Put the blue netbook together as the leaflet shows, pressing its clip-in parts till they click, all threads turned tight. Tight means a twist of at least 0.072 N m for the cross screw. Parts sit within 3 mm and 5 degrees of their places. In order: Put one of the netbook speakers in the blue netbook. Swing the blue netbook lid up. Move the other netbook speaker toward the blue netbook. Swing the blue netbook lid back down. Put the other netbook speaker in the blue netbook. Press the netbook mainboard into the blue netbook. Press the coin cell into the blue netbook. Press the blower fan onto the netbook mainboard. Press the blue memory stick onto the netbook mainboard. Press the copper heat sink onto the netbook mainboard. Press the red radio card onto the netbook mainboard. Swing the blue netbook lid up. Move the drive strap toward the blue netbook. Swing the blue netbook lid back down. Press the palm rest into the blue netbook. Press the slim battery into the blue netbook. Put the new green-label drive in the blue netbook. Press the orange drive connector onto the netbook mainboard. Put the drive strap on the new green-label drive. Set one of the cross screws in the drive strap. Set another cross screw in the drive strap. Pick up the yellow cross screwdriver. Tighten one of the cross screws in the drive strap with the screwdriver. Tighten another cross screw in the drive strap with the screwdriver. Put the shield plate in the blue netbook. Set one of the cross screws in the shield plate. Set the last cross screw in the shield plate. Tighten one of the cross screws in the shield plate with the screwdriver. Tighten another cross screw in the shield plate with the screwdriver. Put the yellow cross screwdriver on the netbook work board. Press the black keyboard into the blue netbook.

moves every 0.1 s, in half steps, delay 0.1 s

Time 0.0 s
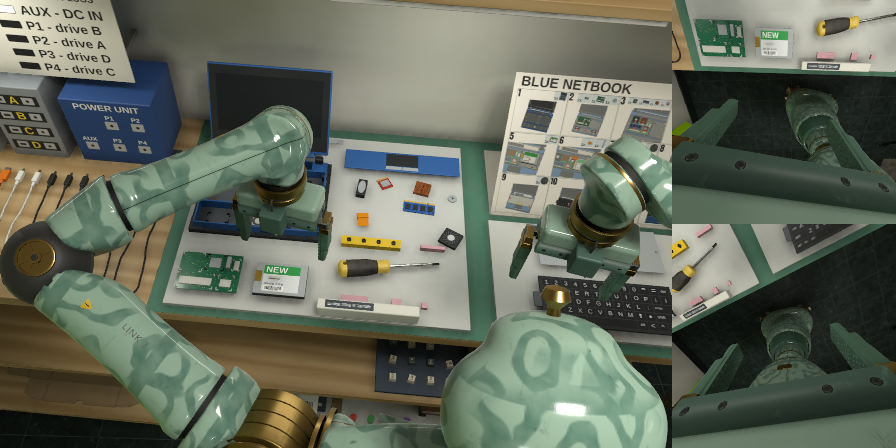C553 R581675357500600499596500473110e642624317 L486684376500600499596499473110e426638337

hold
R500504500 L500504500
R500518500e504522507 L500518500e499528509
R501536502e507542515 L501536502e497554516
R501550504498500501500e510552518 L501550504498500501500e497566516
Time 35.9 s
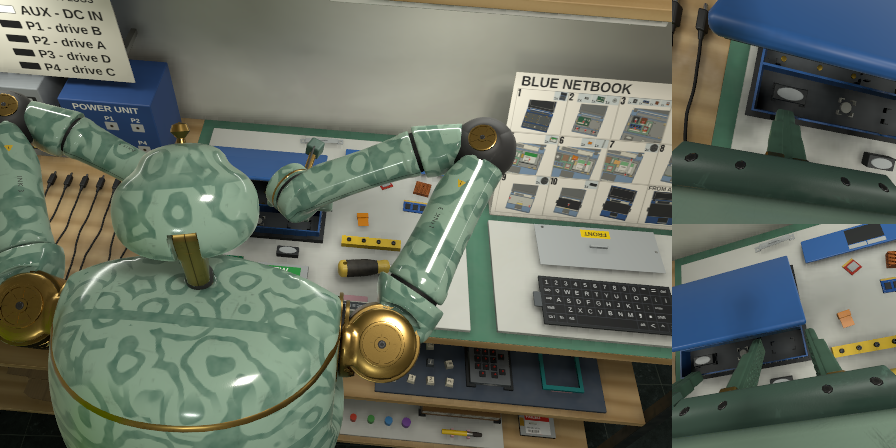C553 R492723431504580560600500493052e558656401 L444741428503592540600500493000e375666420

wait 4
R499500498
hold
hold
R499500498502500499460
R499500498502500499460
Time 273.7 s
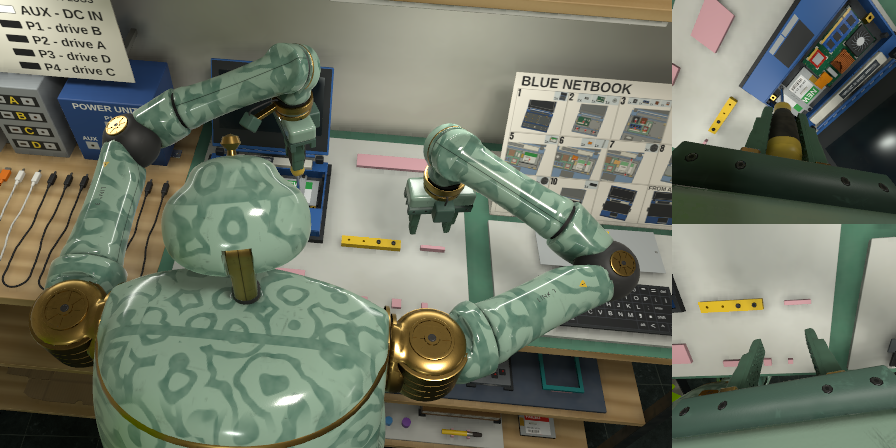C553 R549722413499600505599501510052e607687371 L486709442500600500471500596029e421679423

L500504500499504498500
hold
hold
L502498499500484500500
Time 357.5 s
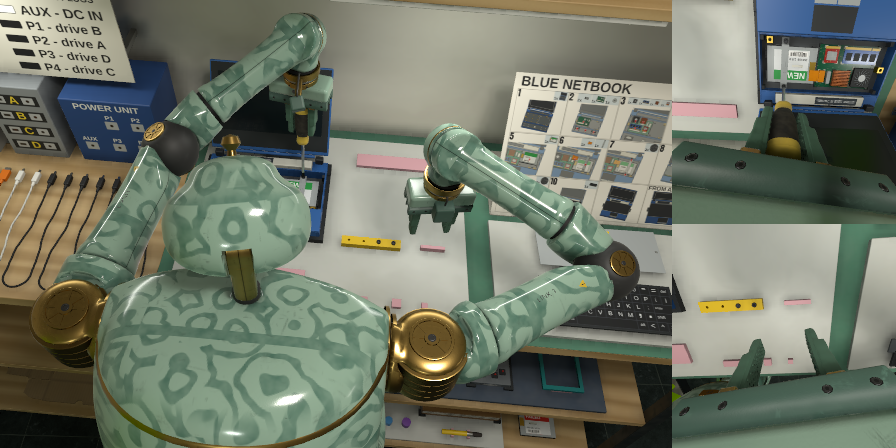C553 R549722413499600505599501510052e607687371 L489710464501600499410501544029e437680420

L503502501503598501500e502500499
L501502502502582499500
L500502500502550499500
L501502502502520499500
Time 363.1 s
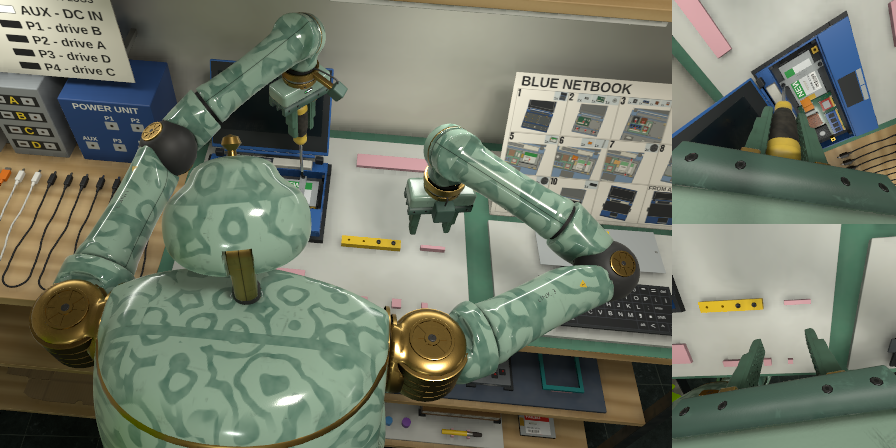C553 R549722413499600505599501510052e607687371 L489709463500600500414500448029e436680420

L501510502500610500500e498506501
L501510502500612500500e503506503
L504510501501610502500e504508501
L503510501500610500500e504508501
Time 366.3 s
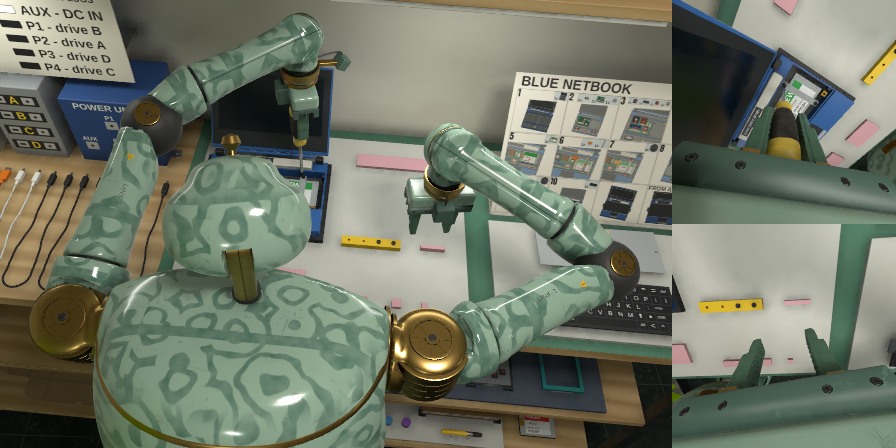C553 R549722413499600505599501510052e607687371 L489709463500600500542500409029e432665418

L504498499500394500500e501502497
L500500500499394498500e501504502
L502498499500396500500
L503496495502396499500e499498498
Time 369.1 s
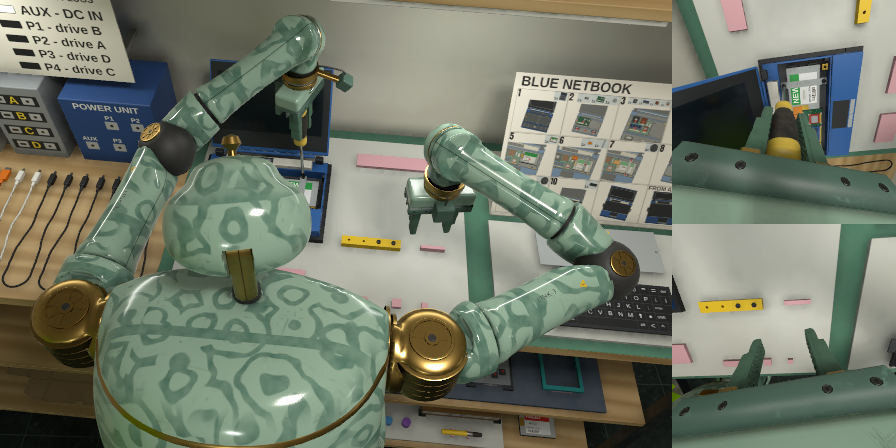C553 R549721413499600505599501510052e607687371 L489710463501600500441501419029e435681421

L497506505499610503500e506500498
L500506506499610503500e507498496
L499506504501612502500e506502498
L501506502503612501500e500504500
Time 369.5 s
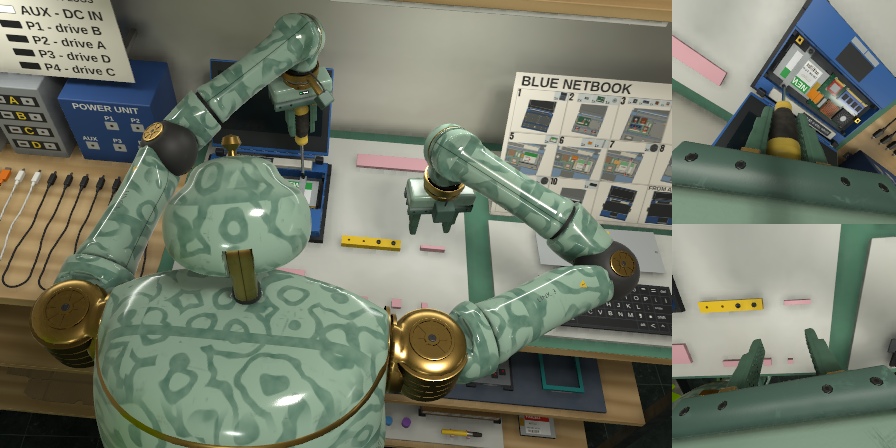C553 R549722413499600505599501510052e607687371 L489710464501600499401501486029e436680420

L501506502503610501500
L503506501503610501500e502506499
L501506502502608499500e499504503
L500506500502600499500e497506503
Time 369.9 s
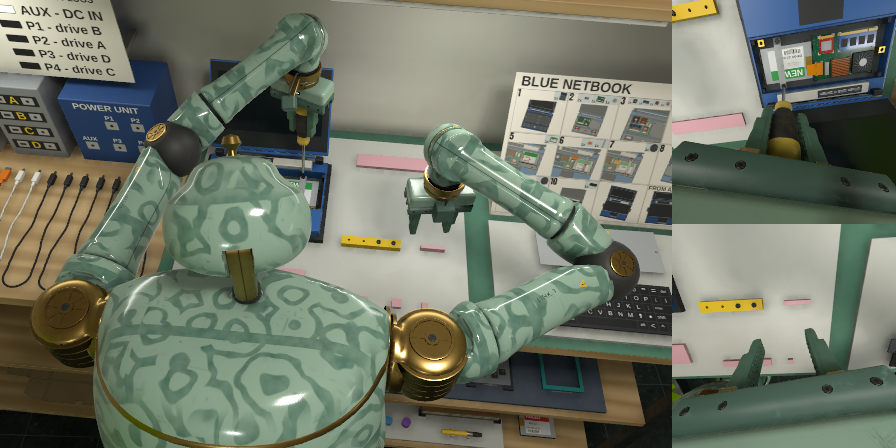C553 R549722413499600505599501510052e607687371 L489710464500600499415500553029e437680420

L501506502500584500500
L501506502500552500500
hold
hold
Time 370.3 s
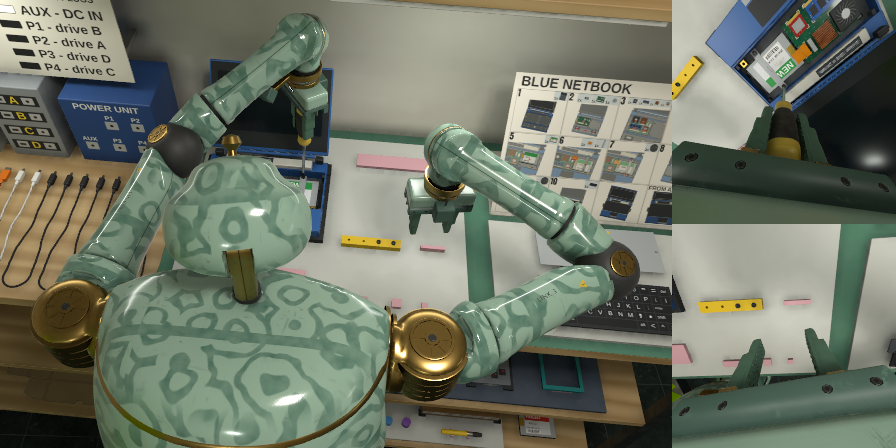C553 R549722413499600505599501510052e607687371 L489710464500600499450501586029e438681420

hold
L500500500502486499500
L498496501502468499500
L498494501502446499500
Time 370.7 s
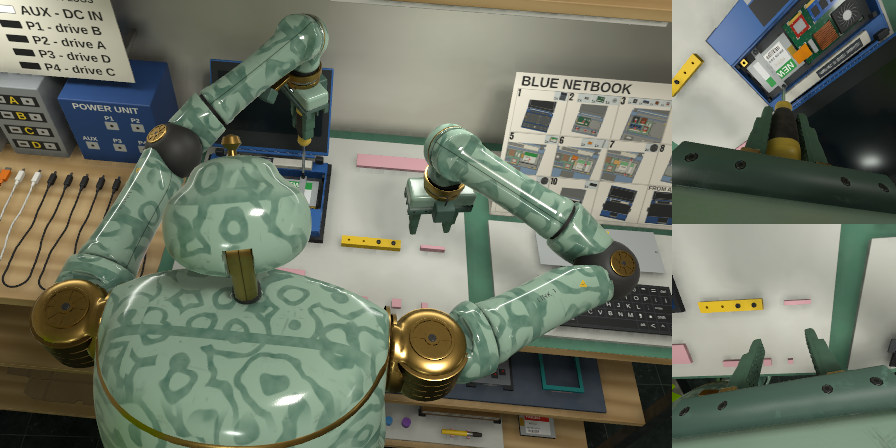C553 R549722413499600505599501510052e607687371 L489710464500600499440501580029e437680420

L498494501502430499500
L496496501502414499500
L496498501500402500500
L496498501500396500500
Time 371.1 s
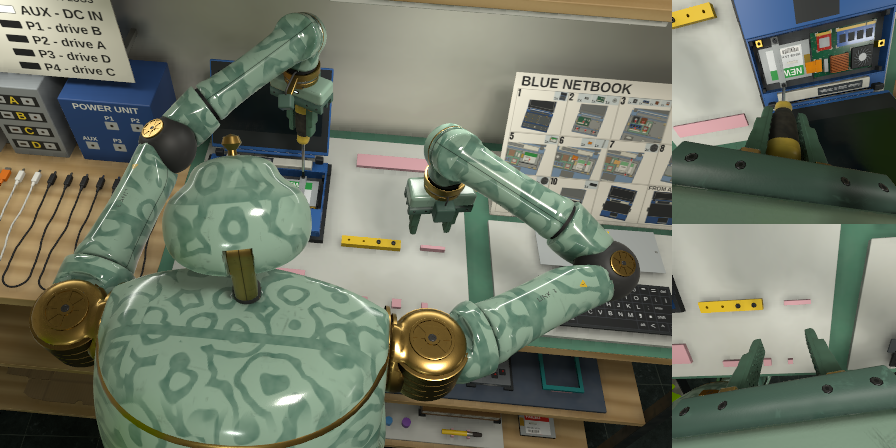C553 R549722413499600505599501510052e607687371 L489710464501600499409501540029e435678420

L499498498503394501500
L499498496503396501500
L496498499500396500500e492470496
L497498499500396500500
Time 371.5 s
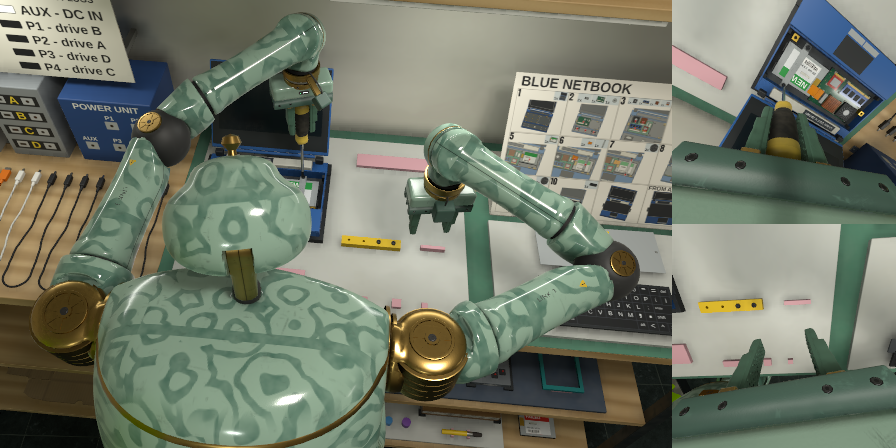C553 R549722413499600505599501510052e607687371 L489710464500600500406500465029e434674420

L496498495502394499500
L500498494503396501500
L499498496500396500500
L501498497498396501500
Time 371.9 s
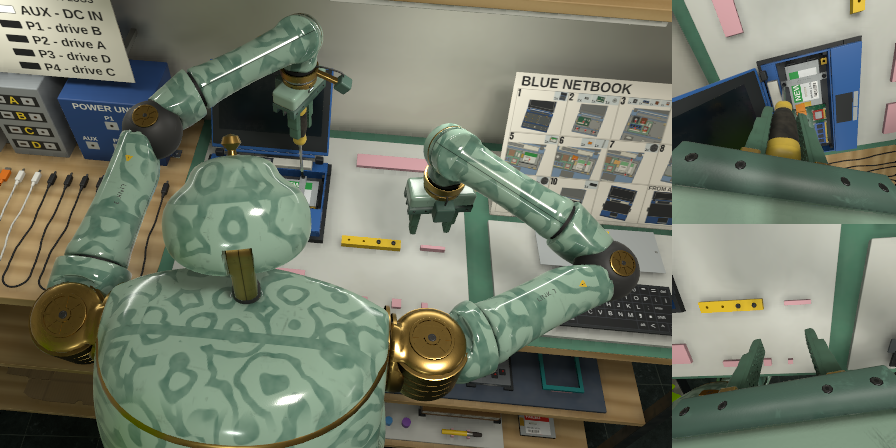C553 R549722413499600505599501510052e607687371 L488710463500600500457501410029e432668419

L501498496500394500500
L501498496500396500500e499496498
L501498496500396500500
L499498498499396498500e501500502
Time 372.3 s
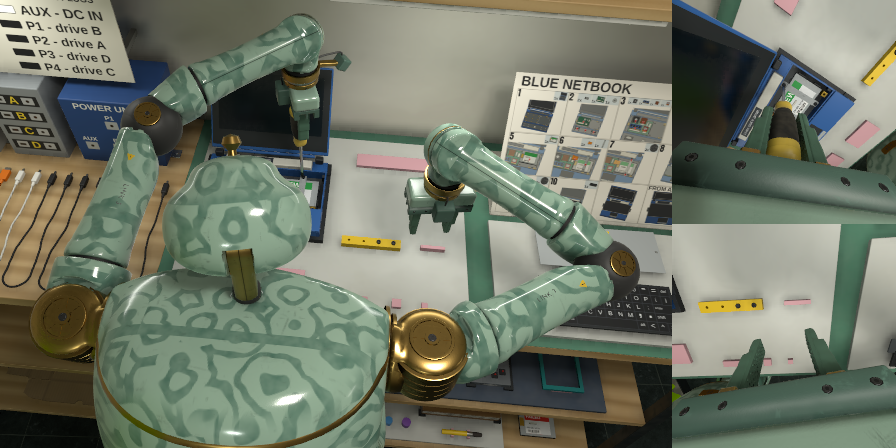C553 R549722413499600505599501510052e607687371 L489710463500600500533500406029e432665418

L502498499500396500500e502504499
L501500497500394500500
L504500499500394500500e501502497
L504496499500396500500e502506499
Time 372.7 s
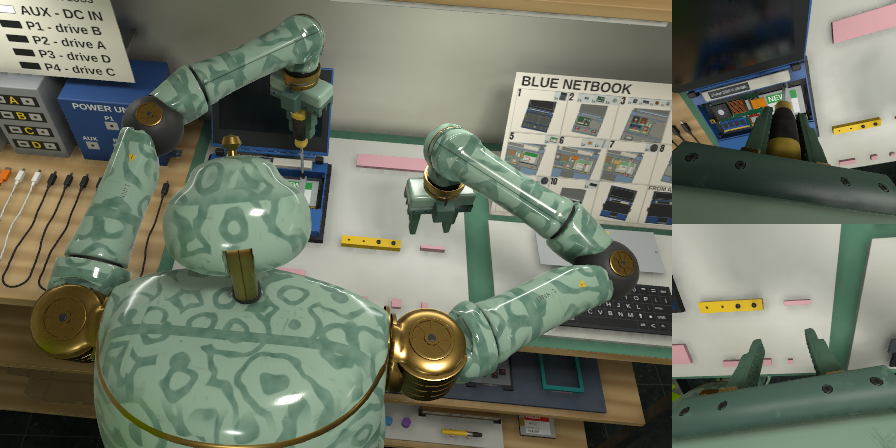C553 R549722413499600505599501510052e607687371 L489710463500600500593500464029e433665418

L502498499500394500500e502508499
L501500497502394499500
L501498497502396499500e503500501
L502498499500406500500
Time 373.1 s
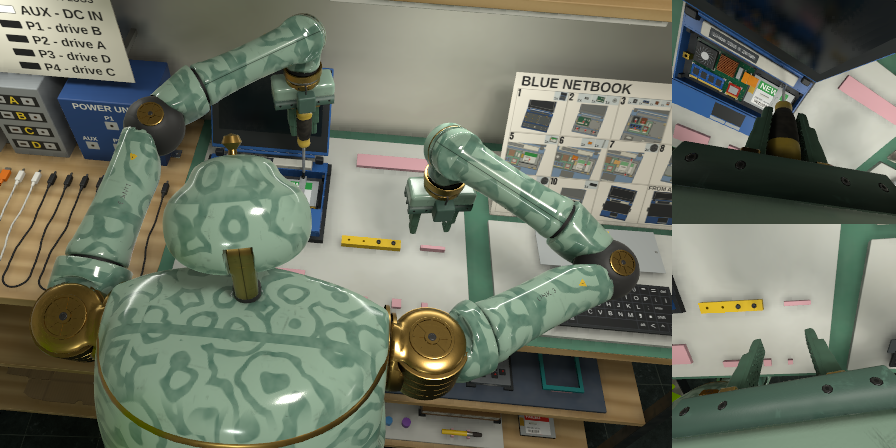C553 R549722413499600505599501510052e607687371 L490710463500600500592500540029e433665418

L501500502499422498500
L501506502500452500500
L500508500500488500500
L499506498499530498500
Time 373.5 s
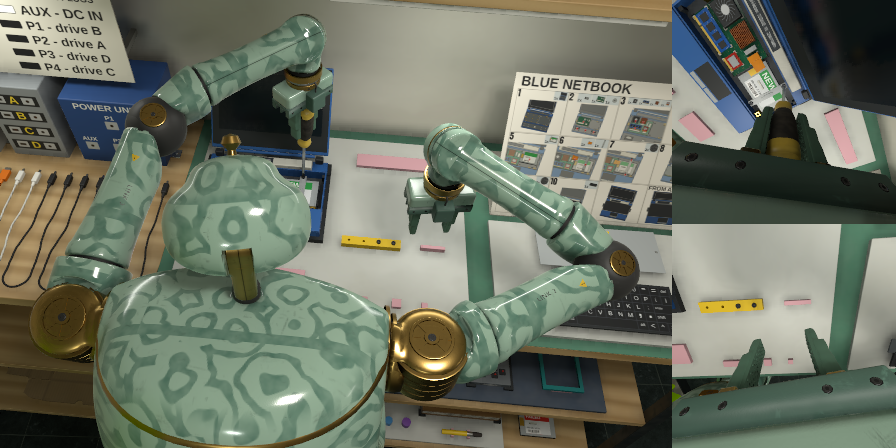C553 R549722413499600505599501510052e607687371 L490710463500600500571500570029e435665417

L499506498499566498500
L499506496499592498500
L501506496500604500500
L499506498498610501500
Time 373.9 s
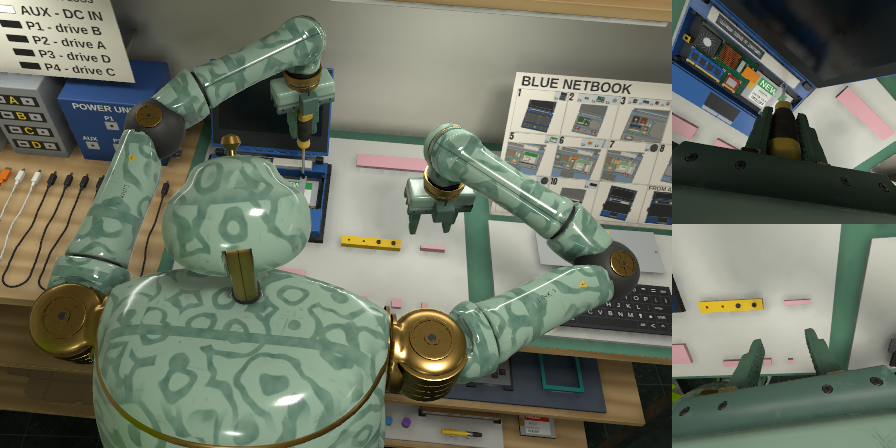C553 R549722413499600505599501510052e607687371 L489710463500600501596500528029e433667418

L496506499497610499500
L495506497497610499500
L497506499498612501500
L499506498499610503500
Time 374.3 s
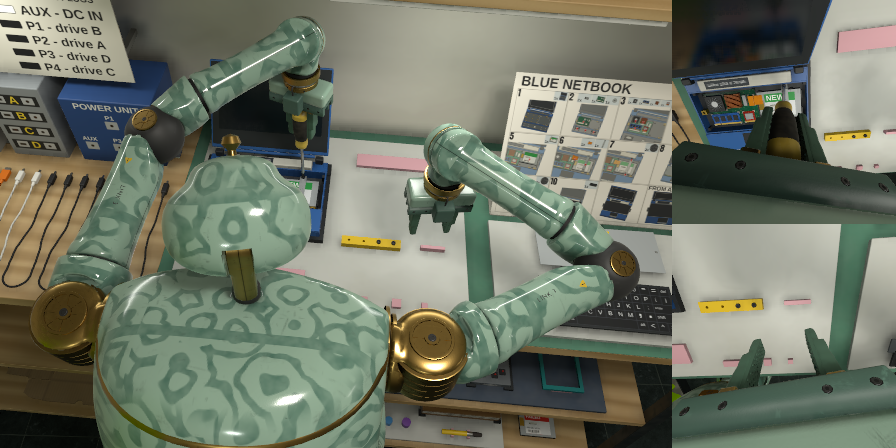C553 R549722413499600505599501510052e607687371 L489710462501600501587500451029e432672420

L496506499498610501500
L496506499498610501500
L497506503496612501500
L496506501499612503500
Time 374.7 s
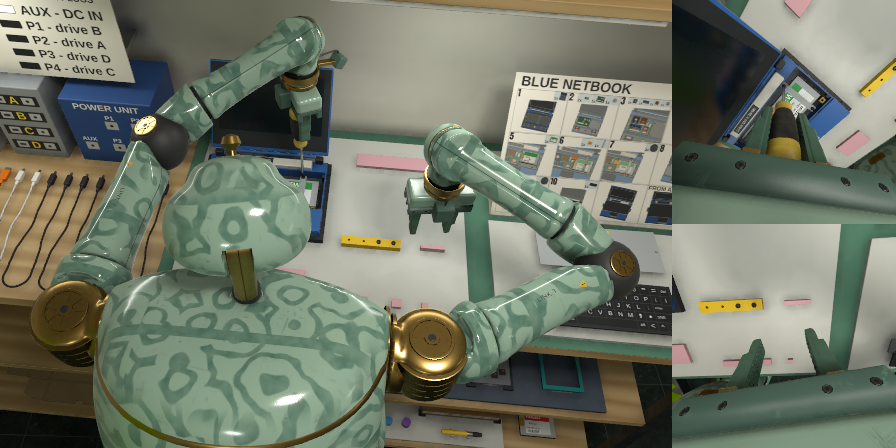C553 R549722413499600505599501510052e607687371 L489710463501600500516500401029e433678421

L498506501499610503500
L495506504498610501500e506516500
L499506503499610503500e504506499
L498506501501610502500e500504500
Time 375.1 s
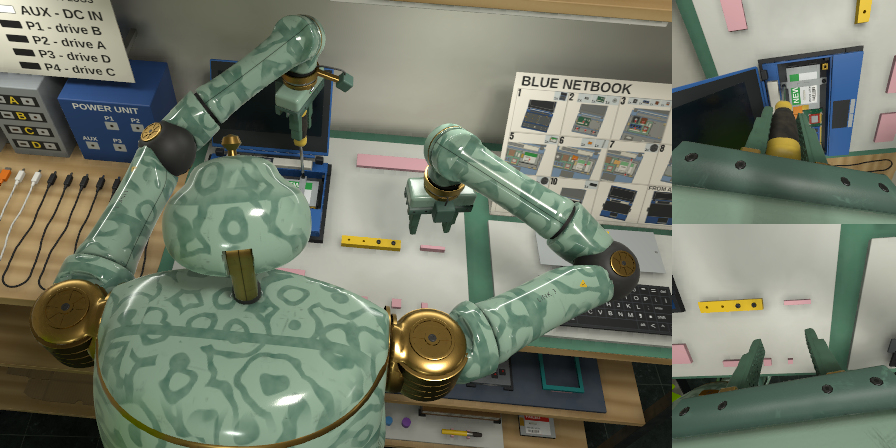C553 R549722413499600505599501510052e607687371 L489710463501600500449500414029e435681421

L499506503501610502500e504504499
L499506503501610502500e504504499
L499506503501612502500e504502501
L501506502501612502500e504504499
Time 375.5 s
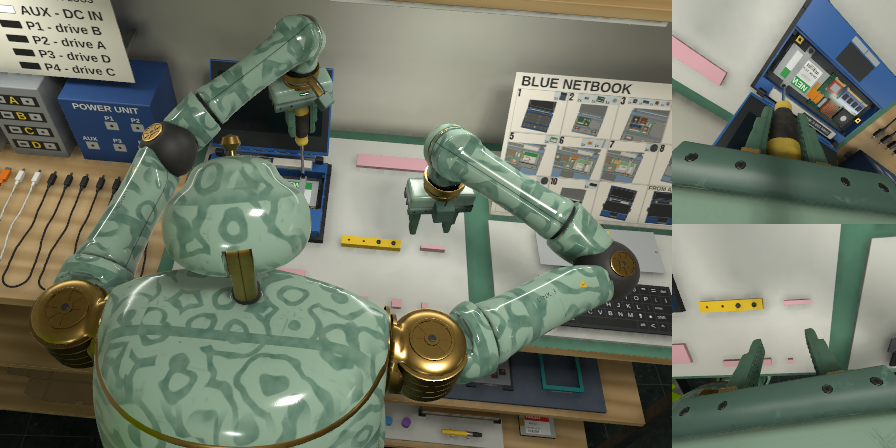C553 R549722413499600505599501510052e607687371 L489710463501600500403501476029e435681421

L501506502501610502500e506506500
L503506501501610502500e501504497
L501506502500608500500
L501506502500600500500e498504501
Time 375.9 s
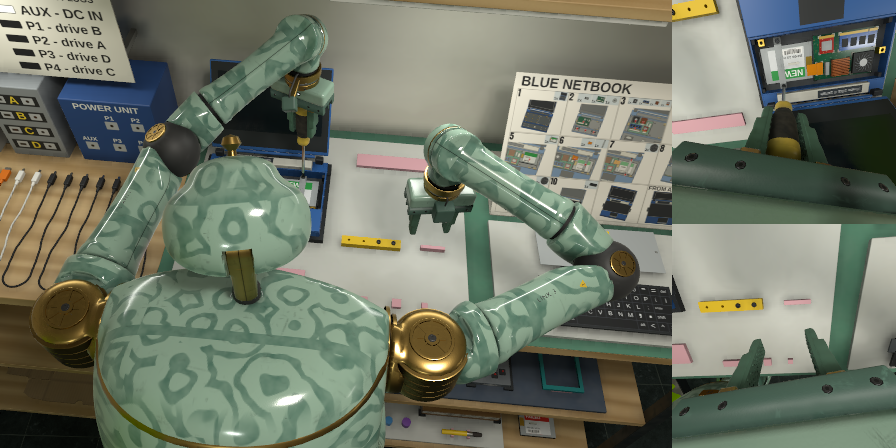C553 R549722413499600505599501510052e607687371 L489710464500600500420500560029e437681420

L501506502500584500500
L501506502500552500500
hold
hold
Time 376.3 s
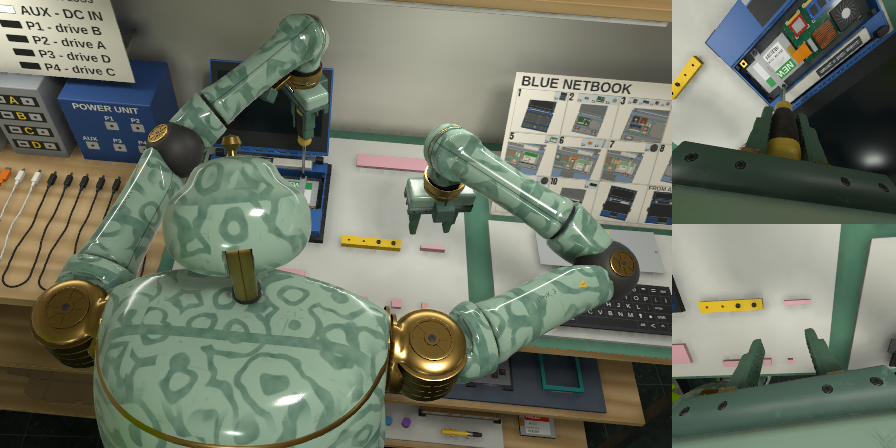C553 R549722413499600505599501510052e607687371 L490710464500600499450501586029e438681420

hold
L500500500502486499500
L498494501502468499500
L498494501502446499500
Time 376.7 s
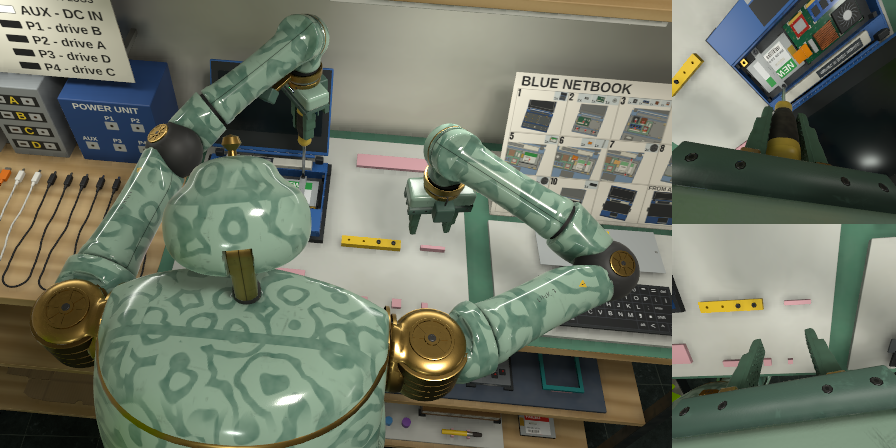C553 R549722413499600505599501510052e607687371 L490710464500600499443500583029e438681420

L498494501502428499500
L496496501502414499500
L496498499502402499500
L496498499502396499500
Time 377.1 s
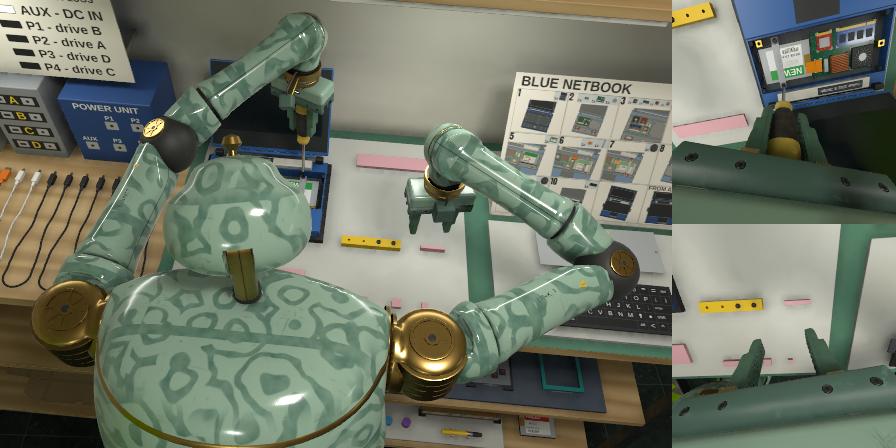C553 R549722413499600505599501510052e607687371 L489710464500600500405500531029e435677420

L496498499500396500500
L496498499500396500500
L497498499500396500500
L498498494502394499500e492470496
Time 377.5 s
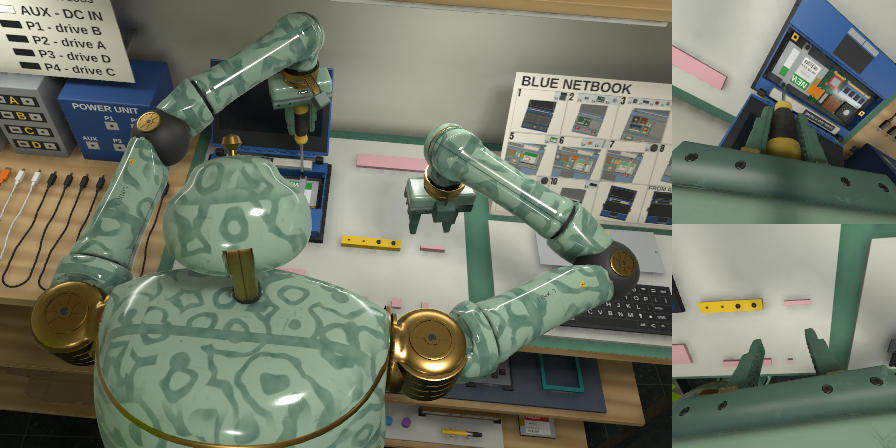C553 R549722413499600505599501510052e607687371 L488710464501600499406500465029e434674420

L500498494503394501500
L499498496500396500500
L499500496499396498500
L499498498500396500500
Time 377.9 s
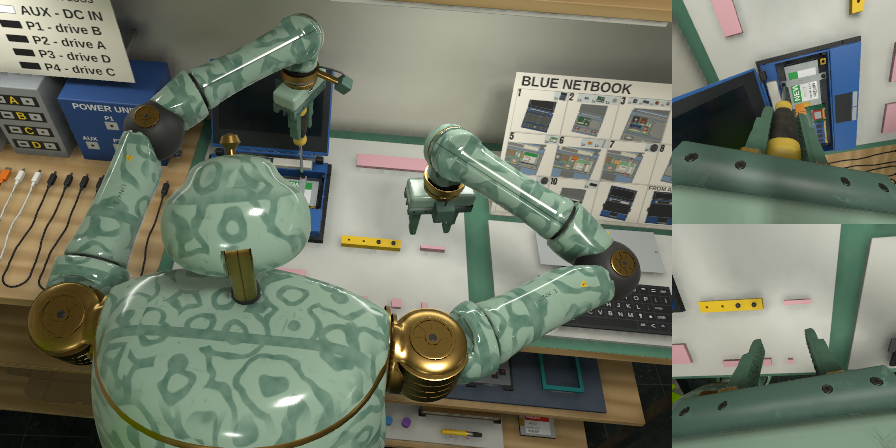C553 R549722413499600505599501510052e607686370 L488710463500600500458500409029e432668419

L499496496500396500500
L501496496500396500500e504496501
L503498495500396500500
L501500497500396500500e502498499
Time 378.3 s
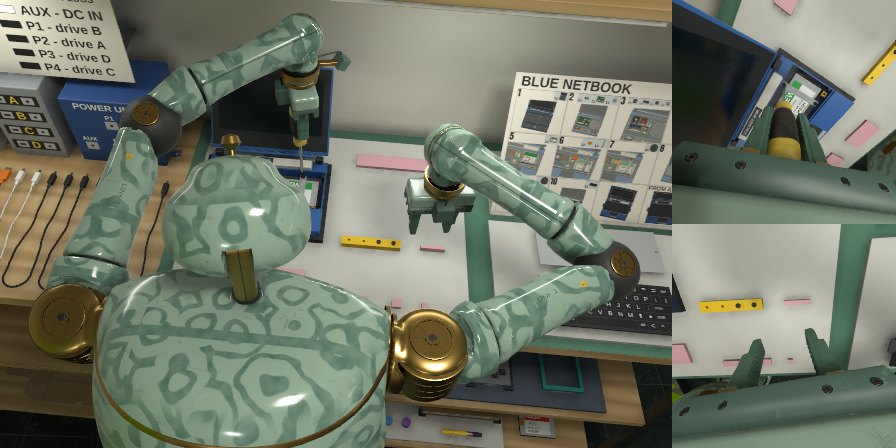C553 R549722413499600505599501510052e607687371 L489710463500600500542500409029e432665418

L501496497500394500500e502502499
L501498497499394498500e501506502
L504500499500394500500e504504499
L503500501500396500500
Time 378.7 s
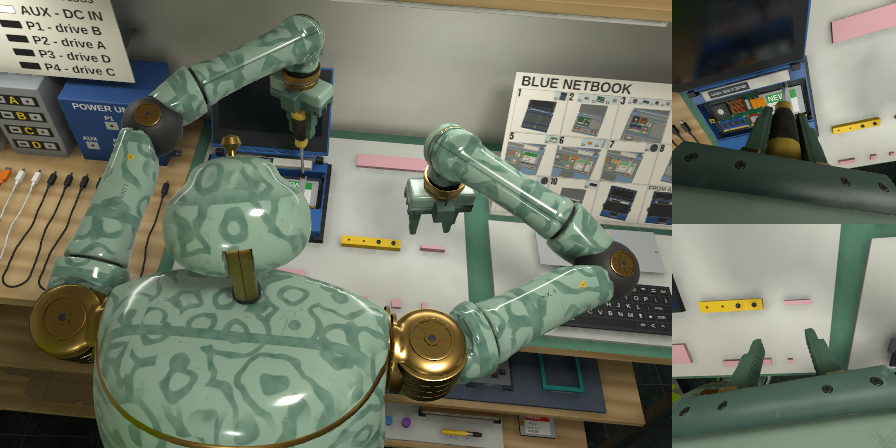C553 R549722413499600505599501510052e607687371 L489710463500600500590499456029e432665418

L504498499500396500500e503502497
L501496497502396499500
L501498502500398500500e501504497
L503498501500406500500e504508501
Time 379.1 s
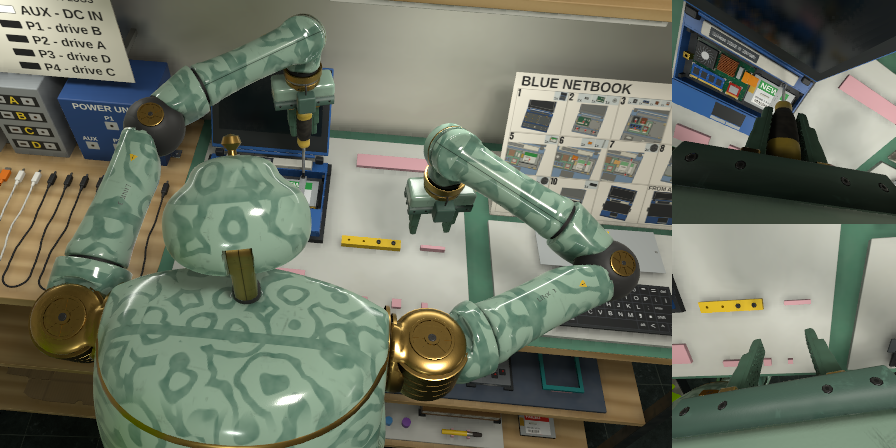C553 R549722413499600505599501510052e607687371 L489710463500600500595500530029e433665418

L503500501500420500500
L499504498502452499500
L497508499501482497500
hold
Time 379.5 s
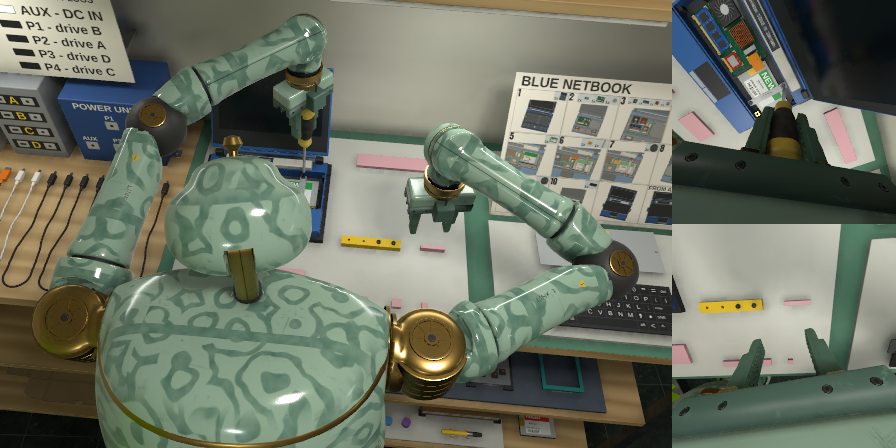C553 R549721413499600505599500510052e607687371 L489710463500600500571500571029e433665418

hold
L502504499
hold
L504504499500506500500
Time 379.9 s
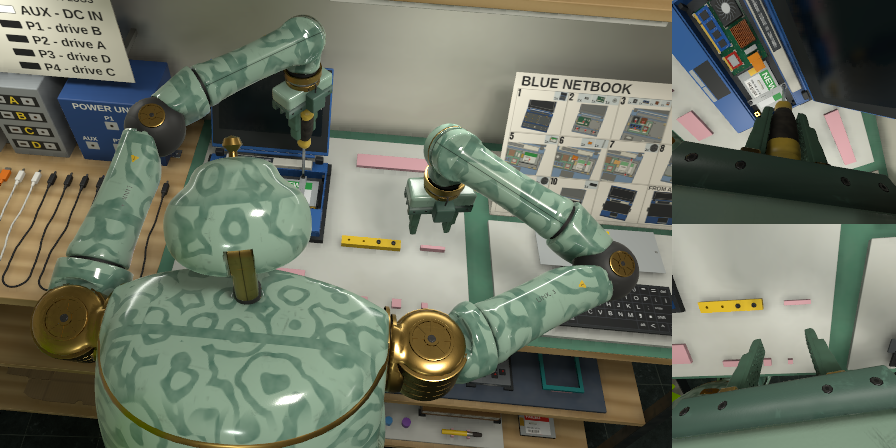C553 R549722413499600505599501510052e607687371 L489710463500600500570500571029e434665418

L501504497500534500500
L501504497500564500500
L499504498497588499500
L497504499497600499500
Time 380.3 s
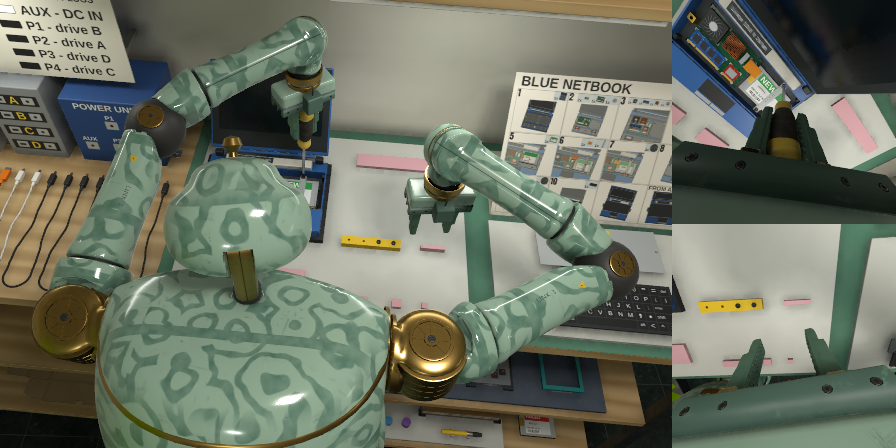C553 R549722413499600505599501510052e607687371 L490710463500600500592500538029e433668419

L497504499497606499500
L497504499497606499500
L499504498498606501500
L497506497500606500500
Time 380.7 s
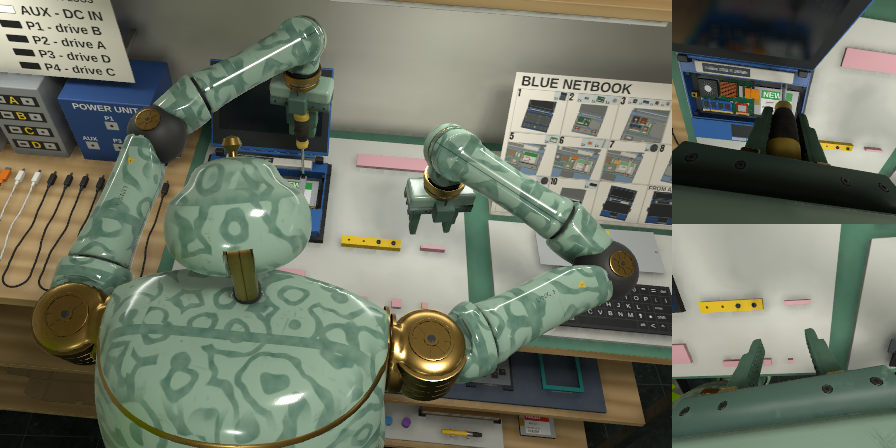C553 R549722413499600505599501510052e607687371 L489710463500600500596500473029e433671420

L496506495500606500500
L496506499498606501500
L496506501496608501500
L497506503496608501500
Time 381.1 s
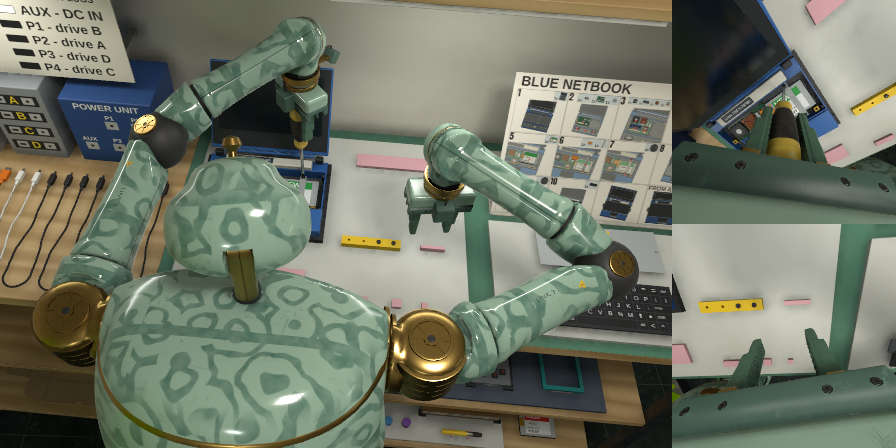C553 R549722413499600505599501510052e607687371 L489710463501600500541500409029e433677421

L498506501499606503500
L497506499501606502500
L496506499501608502500e503514503
L495506504498608501500e503504501
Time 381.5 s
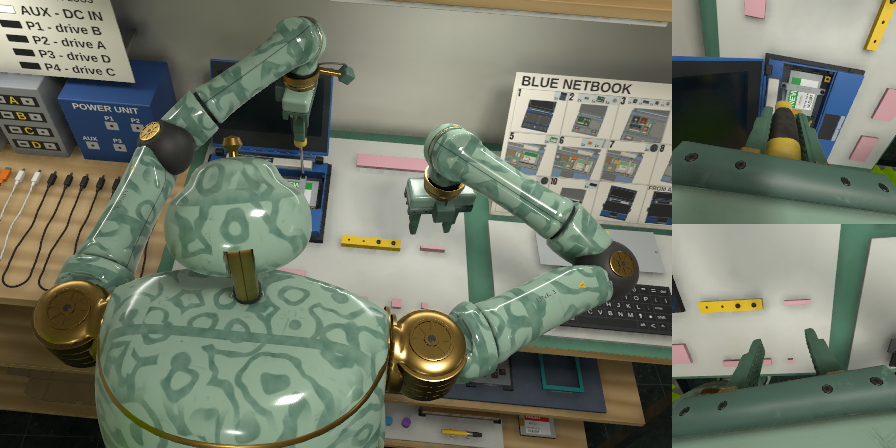C553 R549722413499600505599501510052e607687371 L489710463501600501466501406029e434681421

L497506503499606503500
L501506504499604504500e509500495
L499506503501596502500
L499506503501584502500e499500498
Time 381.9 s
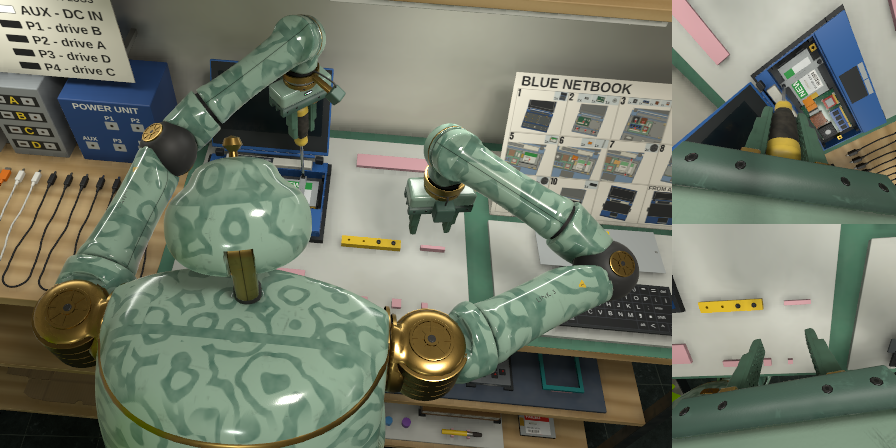C553 R549722413499600505599501510052e607687371 L489710463501600500412501453029e435681421

L499506503501568502500
L499506503501554502500e500498500
L499506503501548502500
L499506503501546502500
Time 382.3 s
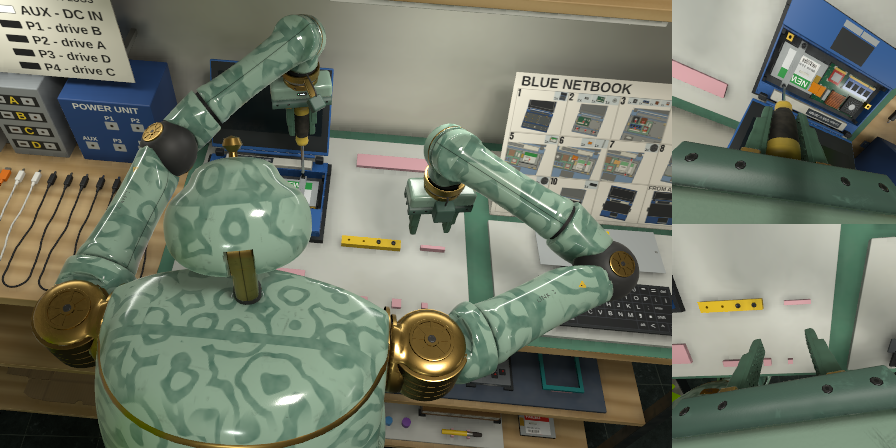C553 R549722413499600505599501510052e607687371 L489710464501600499401501489029e435681421

L501506502501546502500e501504497
L500506500503546501500
L496506501502546499500
L499506503500546500500e501504502
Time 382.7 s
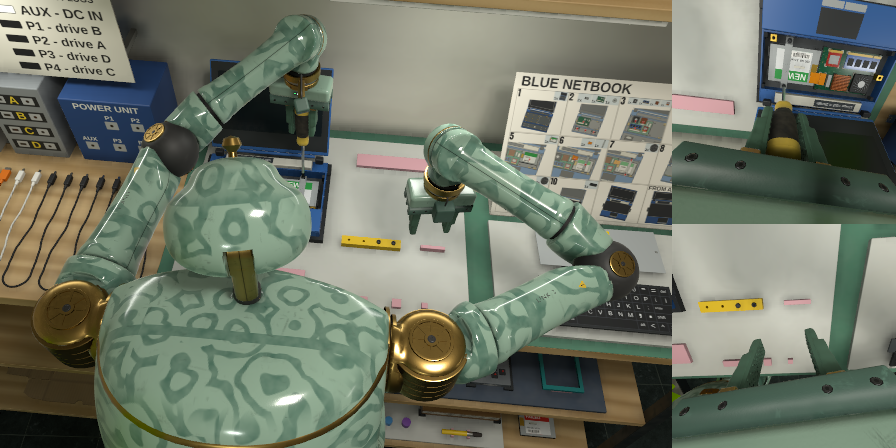C553 R549722413499600505599501510052e607687371 L489710464501600500403501522029e436681421

L501506502501546502500
L500506500503546501500
L499506503500546500500e498500501
L499506503500546500500
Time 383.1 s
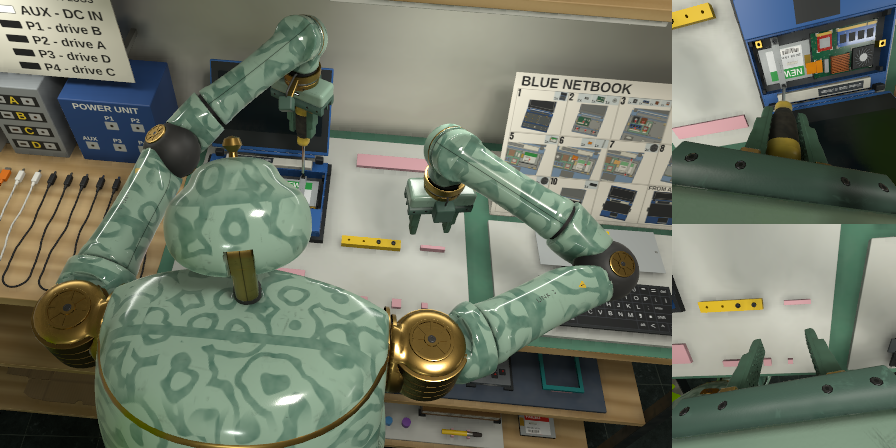C553 R549722413499600505599501510052e607687371 L489710464500600500415501553029e436682421

L503506501501546502500
L502506499503546501500e496504501
L500506500502546499500
L499506503499544498500
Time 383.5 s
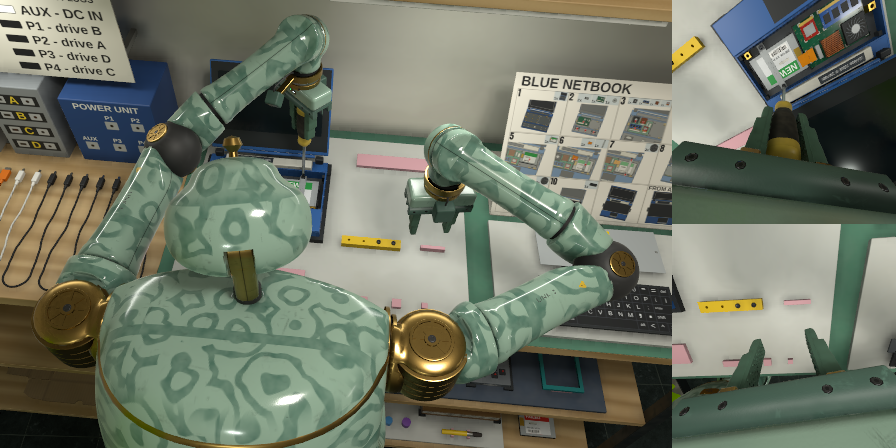C553 R549722413499600505599501510052e607687371 L490710464500600500436500577029e437681421

L501506502500528500500
hold
L500506500502504499500
hold
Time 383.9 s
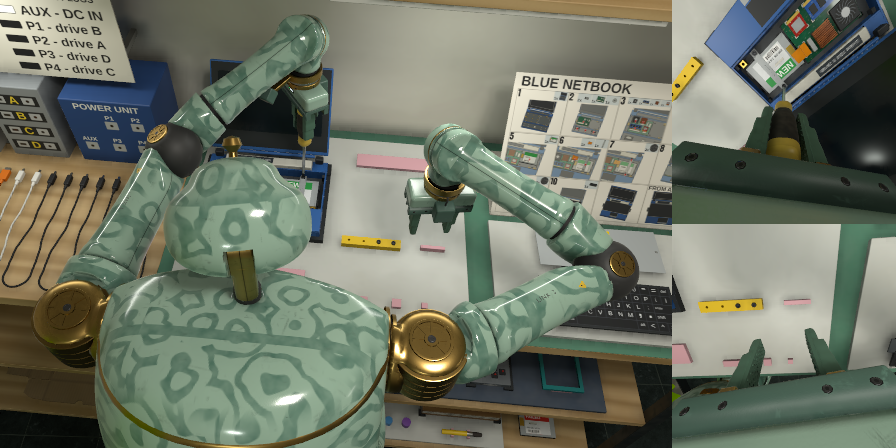C553 R549722413499600505599501510052e607687371 L490710464500600500449500586029e437681421

hold
L498498501502486499500
L498492501502466499500
L498492501502446499500
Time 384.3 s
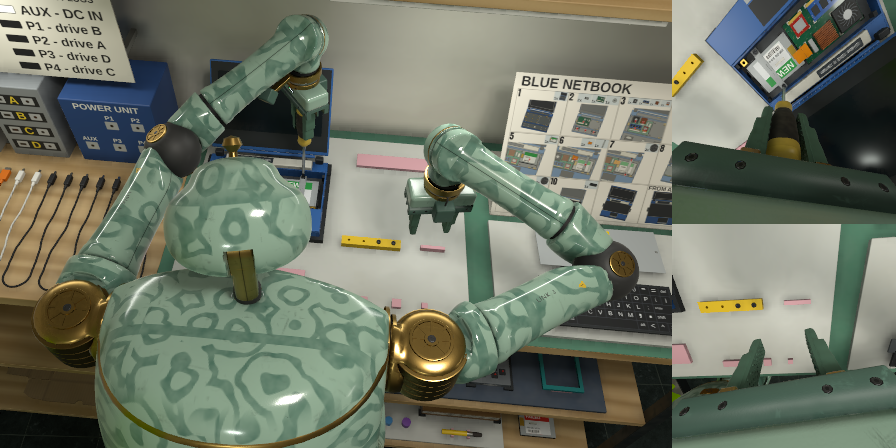C553 R549722413499600505599501510052e607687371 L489710464500600499444501583029e437681421

L498494501502430499500
L498496501500414500500
L497496499500400500500
L497498499500396500500
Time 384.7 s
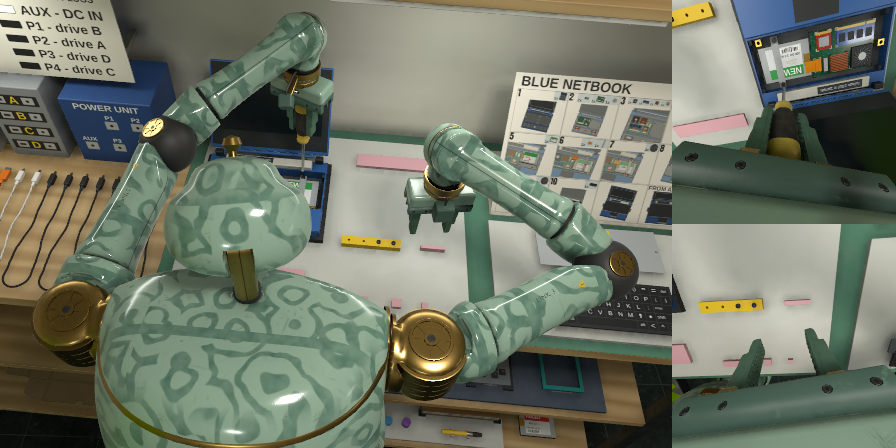C553 R549722413499600505599501510052e607687371 L489710464500600500408500540029e436678420

L497498499500396500500
L497498499500394500500e490472495
L496498495502394499500
L496498495502396499500
